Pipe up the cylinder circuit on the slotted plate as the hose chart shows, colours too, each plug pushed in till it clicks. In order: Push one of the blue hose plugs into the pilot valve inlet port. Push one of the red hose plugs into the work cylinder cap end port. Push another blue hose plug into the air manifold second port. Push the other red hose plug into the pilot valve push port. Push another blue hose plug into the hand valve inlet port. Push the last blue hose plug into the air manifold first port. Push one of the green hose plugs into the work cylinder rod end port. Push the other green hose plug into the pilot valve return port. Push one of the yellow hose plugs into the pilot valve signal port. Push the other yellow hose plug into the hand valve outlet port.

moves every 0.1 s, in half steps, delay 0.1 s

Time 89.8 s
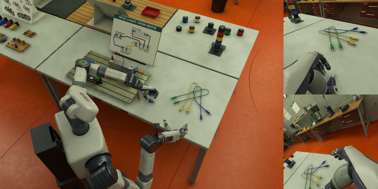C552 R536794425522538590596506474096t515488623i521606624m504606625r487607622l472604602e486847349 L507845506525586455413500450012t518473606i518434608m506456574r490460566l479461559e393787530

hold
L496498498500492500500
L494496500500484500500
L489494500500474500500
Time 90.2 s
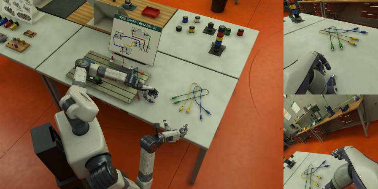C552 R536794425522538590596506474096t515488623i521606624m504606625r487607622l472604602e487847349 L506845506528586457416499446012t518473606i518434608m506456574r490460566l479461559e392787530

L487494501500468500500
L486496503500462500500
L486496503500460500500
L487498501501458498500
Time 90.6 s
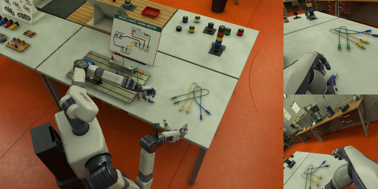C552 R536794425522538590596506474096t515488623i521606624m504606625r487607622l472604602e487847349 L504844507537586465432499427012t518473606i518434608m506456574r490460566l479461559e390788529

L487498501501458498500
L487500501500458500500
L487500501500460500500
L488502502500466500500
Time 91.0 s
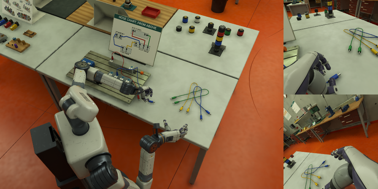C552 R536794425522538590596506474096t515488623i521606624m504606625r487607622l472604602e487847349 L502844507546585477455500411012t518473606i518434608m506456574r490460566l479461559e392792528

L489502500500472500500e518512499
L491502501500478500500
L494502500502484501500
hold
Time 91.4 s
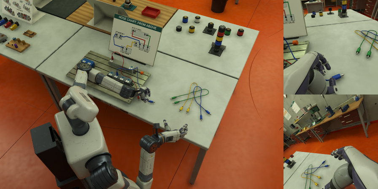C552 R536794425522538590596506474096t515488623i521606624m504606625r487607622l472604602e487847350 L500844508550585485470501405012t518473606i518434608m506456574r490460566l479461559e394794528

L497502501
hold
hold
hold
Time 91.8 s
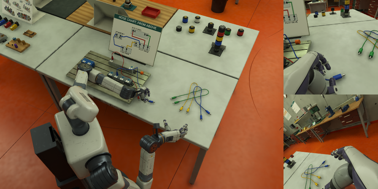C552 R536794425522538590596506474096t515488623i521606624m504606625r487607622l472604602e487847350 L500844508550586486471501404012t518473606i518434608m506456574r490460566l479461559e394794528

L505510498
L510518497497500501500
L513528495
L515532495
L512532496
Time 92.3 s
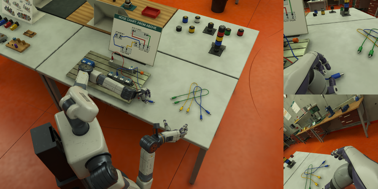C552 R536794425522538590596506474096t515488623i521606624m504606625r487607622l472604602e487847350 L501848507549586485471499404012t518473606i518434608m506456574r490460566l479461559e397798527

L510528497
L505524498
L503518497
L503510499
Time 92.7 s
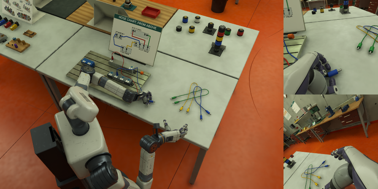C552 R536794425522538590596506474096t515488623i521606624m504606625r487607622l472604602e487847350 L503853507549586485471499404012t518473606i518434608m506456574r490460566l479461559e398800526

Li499500500
hold
Lr499499500
hold
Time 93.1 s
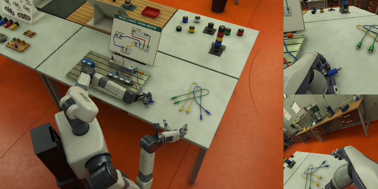C552 R536794425522538590596506474096t515488623i521606624m504606625r487607622l472604602e487847350 L503854507549586485471500404012t518473606i517434607m506456574r490460566l479461559e399801526

Lt500495500i501504500
hold
Li501504500
Li500504500
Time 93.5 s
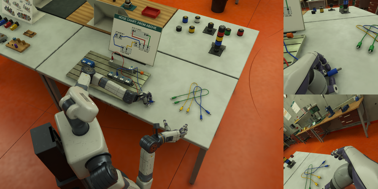C552 R536794425522538590596506474096t515488623i521606624m504606625r487607622l472604602e487847350 L503854507549586485471500404007t518469606i518437607m506456574r490460566l479461559e399801526

Li500504501
Lt499502501i500504501
Li500500501
Lt500494497i501506497m500500499r500500499l500500499
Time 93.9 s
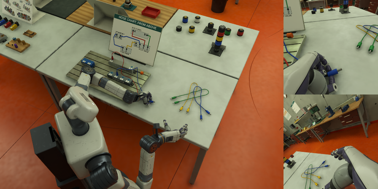C552 R536794425522538590596505474096t515488623i521606624m504606625r487607622l472604602e487847350 L503854507549586485471500404005t518469606i518441608m506456574r490460566l479461559e399801526

Lt501487494i502511493m500500497r500500497l501500497
Lt502483491i503515490
Lt502484492i503514492m500500497r500500497
Lm500500497r500500497l501499498
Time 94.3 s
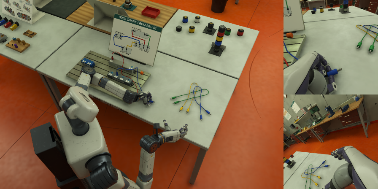C552 R536794425522538590596506474096t515488623i521606624m504606625r487607622l472604602e487847350 L503854507549586485471500404001t518466605i519443606m507456571r490460563l479461557e399801526

Lm500500497l501500498
Lt501484492i503514492m500500497r500500497l500500498
Li503515492m500500497l500500498
Lm500500497r500499497l500500498
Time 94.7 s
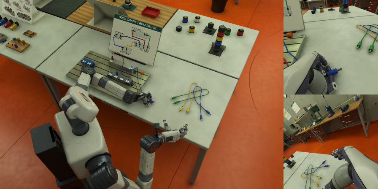C552 R536794425522538590596505474096t515488623i521606624m504606625r487607622l472604602e487847350 L503854507549586485471500404000t518465605i519443606m507456568r490460560l479460554e399801526

hold
Lm500500497r500499498l500499498
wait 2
Lm500499499r500499499l500499499
hold
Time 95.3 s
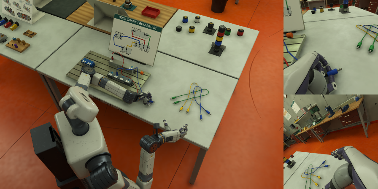C552 R536794425522538590596506474096t515488623i521606624m504606625r487607622l472604602e487847350 L503854507549586485471500404001t518465606i519443607m507455563r490458557l478458551e399801526

hold
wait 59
L497478501t501483490i503516490r500499499
L495450502501500503500
L490414503505502504500t502484491i503515492e495458513
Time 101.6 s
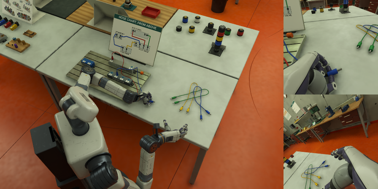C552 R536794425522538590596506474096t515488623i521606624m504606625r487607622l472604602e487847350 L503852507549586485471500404001t517465606i519443607m507455563r490457556l478458551e398799527

L483398504509506510500t502488494i502511495m500499499
L473386508515510515500t501492496i501508497
L464386513518512520500t501490495i500510495
L456390519521514522500t502488494i499512494
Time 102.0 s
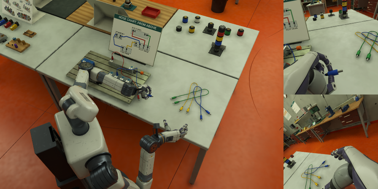C552 R536794425522538590596506474096t515488623i521606624m504606625r487607622l472604602e486847349 L499831508542590489467504406002t517466606i521443608m507454562r490457556l478458551e396789530

L446396525521514524500t502485492i502514492m500500501
L437404532521514524500t502484491i503515491
L428414539521514524500t503482490i502516490
L419430545521514522500t504481489i502517489
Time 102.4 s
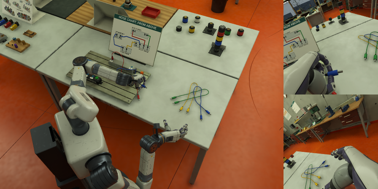C552 R536794425522538590596506474096t515488623i521606624m504606625r487607622l472604602e486847349 L487811514527596499457511411001t516465606i520443607m507454563r490457556l478458551e388779530

L411440552521514522500t504483491i503515491
L408452555519514523500t503487494i502511494m500500499
L406460561521512524500t502491496i501508496
L403470562521512522500i502508496e394456452
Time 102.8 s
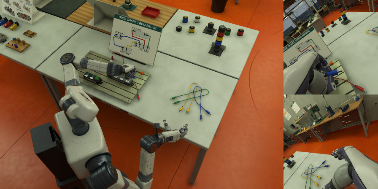C552 R536794425522538590596506474096t515488623i521606624m504606625r487607622l472604602e486847349 L469800525512599511446516417002t516466606i518443607m507454562r490457556l478458551e369769525

L405476563521514522500t502489495i502509496e392460443
L404480564519514521500t502487493i502511494m500500501e397464434
L405484569521514524500t503486492i502513492
L405488569521512522500t503484491i503514491
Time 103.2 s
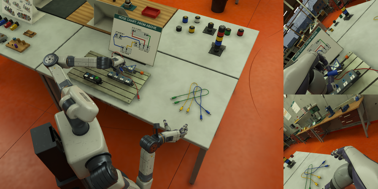C552 R536794425522538590596506474096t515488623i521606624m504606625r487607622l472604602e487847349 L449795538499597525436519425002t516466606i518443608m507454562r490457556l478458551e349761513

L406488572521512522500t503482490i503516490
L408490572521512522500t503481489i504517489
L411492576521514522500
L413494579521514522500e459482442
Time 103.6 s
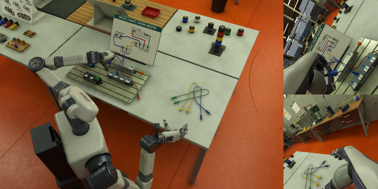C552 R536794425522538590596506474096t515488623i521606624m504606625r487607622l472604602e487847349 L430793553488591539427518434001t516465606i519444607m507454563r490457556l478458551e336754499

L415494582521514522500e467486450
L416496584521514522500e475488460
L415498586521514522500e485484468
L419504588521512522500e489490478
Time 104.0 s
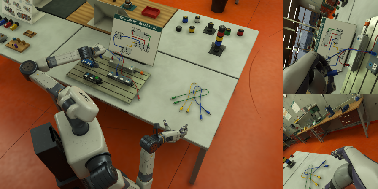C552 R536794425522538590596506474096t515488623i521606624m504606625r487607622l472604602e486847349 L413792570479582553419515444001t516465606i519444607m507454563r490457556l478458551e331752490

L421510587521512522500
L425524588521514522500
L428538585521514524500
L436560577522514524500
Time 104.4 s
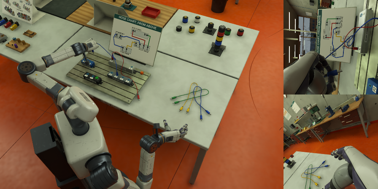C552 R536794425522538590596506474096t515488623i521606624m504606625r487607622l472604602e487847349 L397794588473570566412510453001t516465606i519444607m507454563r490457556l478458551e330750489

L445580566523514523500
L459598548520512519500
L472606532517510516500e493596512
L486600518511506511500t503483490i503515491e494598508
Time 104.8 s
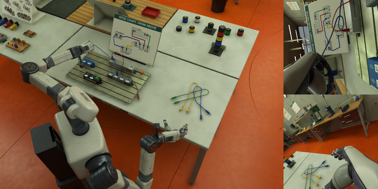C552 R536794425522538590596506474096t515488623i521606624m504606625r487607622l472604602e487847349 L387810600470556577407502462001t516465606i519444607m507454563r490457556l478458551e330762492

L494588508t503487493i502512494m500500499
L501566503501502503500t503490495i502509495
L500548500t503491496i500508496
L500526500t503490495i498509495
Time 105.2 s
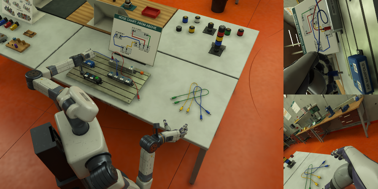C552 R536794425522538590596506474096t515488623i521606624m504606625r487607622l472604602e486847349 L386826602470551580406500465001t516466606i521444608m507454562r490457556l478458551e330775493

Lt503491496i500508496m500500501
hold
hold
hold
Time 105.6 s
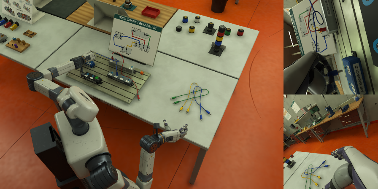C552 R536794425522538590596506474096t515488623i521606624m504606625r487607622l472604602e486847349 L385828602470551580406500465002t517466607i520443608m507454563r490457556l478458551e330776493

L502502501504500500500
L506504502511500500500
L506506502513502501500
L506508502513502501500
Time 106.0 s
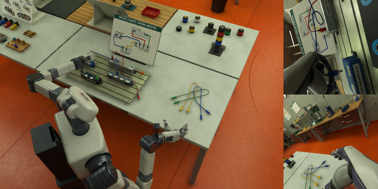C552 R536794425522538590596506474096t515488623i521606624m504606625r487607622l472604602e486847349 L386829602470548582406501465002t517466607i520443608m507454563r490457556l478458551e330782492

L504508502512502503500
L502508501510500502500
L500508500506500500500
L500508500
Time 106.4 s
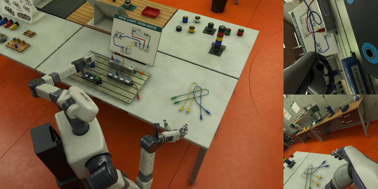C552 R536794425522538590596506474096t515488623i521606624m504606625r487607622l472604602e486847349 L387830603470541586406503466002t517466607i520443608m507454563r490457556l478458551e331790490

L500510500
L501510498
L497508492
L494506489
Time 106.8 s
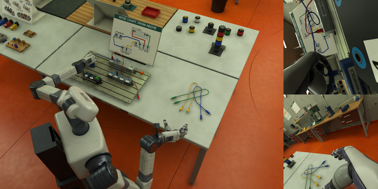C552 R536794425522538590596506474096t515488623i521606624m504606625r487607622l472604602e486847349 L387832603470541586406503466002t517466607i520443608m507454563r490457556l478458551e331792489

L495508491
L497510497t502488494i501510494
Lt502486493i501512493
Lt502485492i501514492
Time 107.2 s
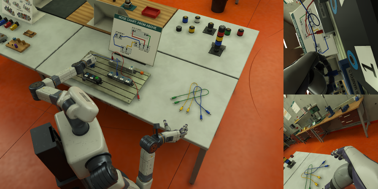C552 R536794425522538590596506474096t515488623i521606624m504606625r487607622l472604602e486847349 L387832601470540587406504466002t517466607i520443608m507454563r490457556l478458551e330792488

Lt503483491i501515491
Lt504482490i500517489
Lt504481489i501517488
hold
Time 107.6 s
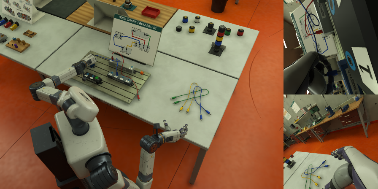C552 R536794425522538590596506474096t515488623i521606624m504606625r487607622l472604602e486847349 L386833601470541586406504466001t516465606i519443608m507454563r490457556l478458551e330793488

hold
L496504500t506475482i505523482m500501500
L493506501t506473480i505525480
L493512501502500496500t506473480i506525480
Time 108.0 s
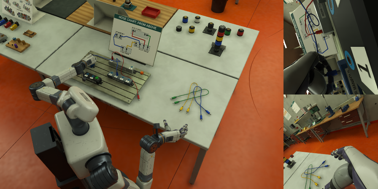C552 R536794425522538590596506474096t515488623i521606624m504606625r487607622l472604602e486847349 L386833601470541586406504466000t516464606i519443607m507455563r490457556l478458551e330793488

L493516501500500494500
L491522501501500492500
L490524503503500493500
L490528503503500493500
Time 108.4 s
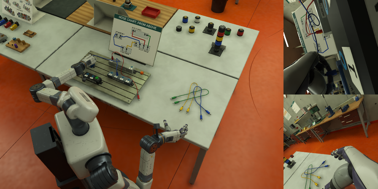C552 R536794425522538590596506474096t515488623i521606624m504606625r487607622l472604602e486847349 L386834601473541587406508467000t515463605i518443607m507455563r490457556l478458551e331798486

L488532502500498494500
L488534504500498496500
L488534504499498497500
L488526504
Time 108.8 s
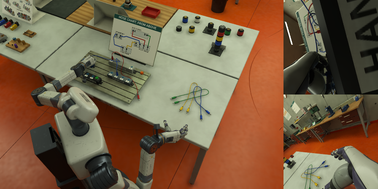C552 R536794425522538590596506474096t515488623i521606624m504606625r487607622l472604602e486847349 L386836601475540588407514467000t513462604i518442607m507455563r490457556l478458551e332803484

L489522500
L497508501497500507500
L506494500495500511500
L509492499496500509500
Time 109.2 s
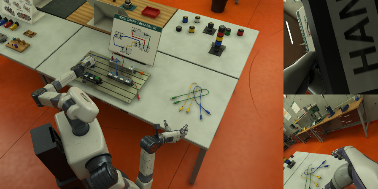C552 R536794425522538590596506474096t515488623i521606624m504606625r487607622l472604602e486847349 L386836601474541588406512467000t513462604i518442607m507455563r490457556l478458551e331799485

hold
hold
hold
Lt507477485i506524483m500500501r500500501l500500501
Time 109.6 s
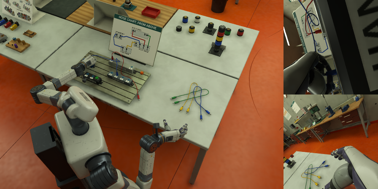C552 R536794426522538590596505474096t515488623i521606624m504606625r487607622l472604602e487847349 L386835601472541587406509466000t514463605i518442607m507455563r490457556l478458551e331798486

Lt505488494i503513492m500501505r500501504l501501503
Lt503503500i500498499m500501509r500503508l501502507
Lt503509502i499492500m500499508r500501506l501502505
Lt503510503i499490500m500500506r500501504
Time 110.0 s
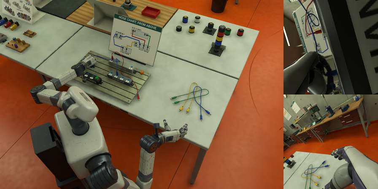C552 R536794425522538590596505474096t515488623i521606624m504606625r487607622l472604602e486847349 L386835601473541587406509466004t516467606i518440607m507456571r490460562l479461557e331798486

Lt502509503r500500504l500500502
Lt500502499i499498500m499501502r500500504
Li500501500r499500505l500500502
Lt499498498m500500501
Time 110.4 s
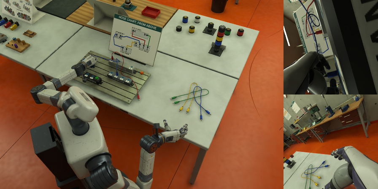C552 R536794425522538590596506474096t515488623i521606624m504606625r487607622l472604602e486847349 L387835601473541587406509466014t518474607i517433607m506457574r490460567l478461559e331798486

L500498500
L504490491t500499500
L508476475499500502500
L516458457r501500498
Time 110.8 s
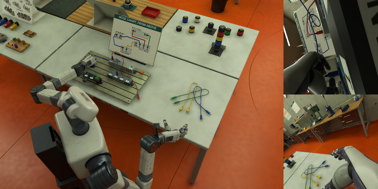C552 R536794426522538590596506474096t515488623i521606624m504606625r487607622l472604602e486847349 L387833599473541587406509466012t517473606i517434608m506457574r489460569l478461559e330796485

L526438442498498499500
L537428431491496496500
L546428426479494493500r500500499e482418501
L558438422469494492500e492418514
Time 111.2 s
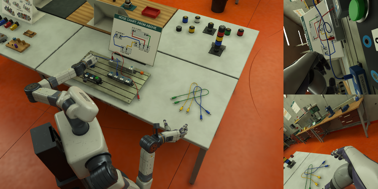C552 R536794425522538590596505474096t515488623i521606624m504606625r487607622l472604602e486847349 L394820586472547584407508464012t517472606i517434608m506457574r490460567l478461559e325785482

L571448421465492490500
L581462423464490492500
L585476429464490492500
L593486432465492490500e542486567
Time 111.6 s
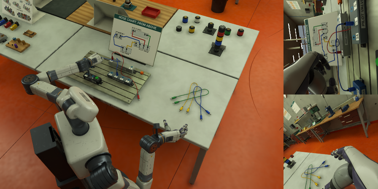C552 R536794425522538590596506474096t515488623i521606624m504606625r487607622l472604602e487847349 L409813570471567568410504457012t517472606i517434608m506457574r490460567l478461559e328774490

L598496436463492489500e553498576
L598502441465490490500e562500582
Re499498497 L599508443465490490500e569498580
L599514443465490490500e572498577
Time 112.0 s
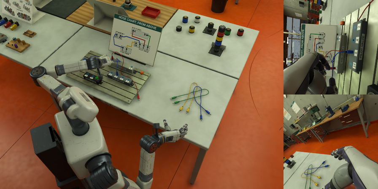C552 R536794425522538590596506474096t515488623i521606624m504606625r487607622l472604602e487847350 L428814557472583548413500451012t517472606i517434608m506457574r490460567l478461559e339774505

L598514445465492490500
L596520444464492492500
L598522445465492490500
L596526444465490490500
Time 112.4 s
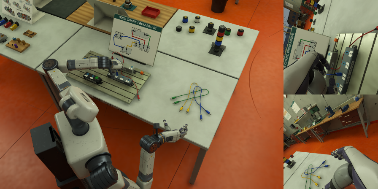C552 R536794425522538590596506474096t515488623i521606624m504606625r487607622l472604602e487847350 L448817545476594526416493447012t517472606i517434608m506457574r490460567l478461559e355772518

L596530444465490490500
L593532443465492490500
L591536442465492490500
L584542442466492488500
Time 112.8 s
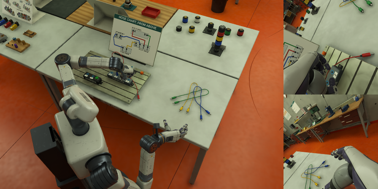C552 R536794425522538590596506474096t515488623i521606624m504606625r487607622l472604602e487847350 L467824533481598501418485444012t517472606i517434608m506457574r490460567l478461559e372771527

L579550444468492489500e568498524
L565556451473492491500e560500518
L549560460481494494500e551502512
L529558471489496495500
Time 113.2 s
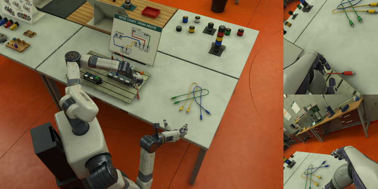C552 R536794425522538590596506474096t515488623i521606624m504606625r487607622l472604602e486847349 L480835522487597482420479443012t517472606i517434608m506457574r490460567l478461559e385771530

L515546485
L505532493
hold
L500504500500500500500
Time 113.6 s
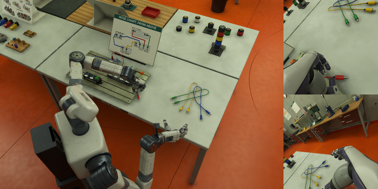C552 R536794425522538590596506474096t515488623i521606624m504606625r487607622l472604602e487847349 L482842520489597480421479443012t517472606i517434608m506457574r490460567l478461559e388772531

hold
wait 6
L498510499
L495520496502500501500
L492532492
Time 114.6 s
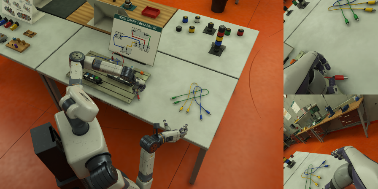C552 R536794425522538590596506474096t515488623i521606624m504606625r487607622l472604602e487847349 L482843520488597480421479443012t517472606i517434608m506457574r490460567l478461559e388772531

L493534491502500501500
L494534493502500501500
L496528494
L495524496
